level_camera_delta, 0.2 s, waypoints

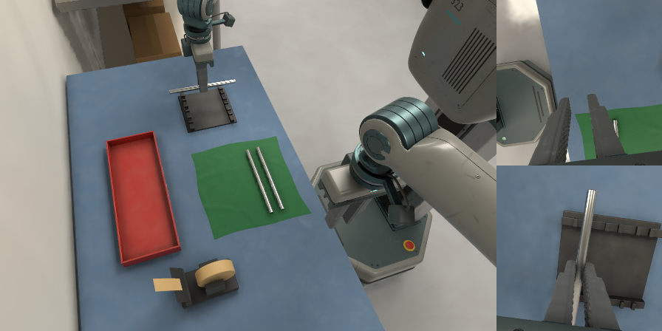R -102 696 733, 0 100 0, 29 0 -96, 12. L 201 568 256, 0 100 0, -95 0 -30, 24. Base. Camera 756, 4 84 55, 100 -5 0

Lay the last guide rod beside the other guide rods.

R534476458500527500488 L501500500 B500500500
